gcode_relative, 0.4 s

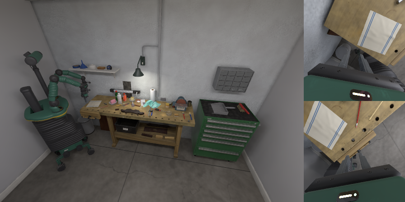R 422 -175 175, -1 0 -100, 21 -98 0, 35. L 520 161 161, -1 0 -100, -50 -86 0, 35. Base. Camera 174 -1995 1163, 54 65 -53, 77 -64 0

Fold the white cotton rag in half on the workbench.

T1 G91 G1 X19.9 Y30.0 Z-17.7 A-0.3 B0.1 C9.8 S34.6
T2 G91 G1 X19.1 Y-27.3 Z-14.6 A0.0 B0.2 C-22.9 S34.6
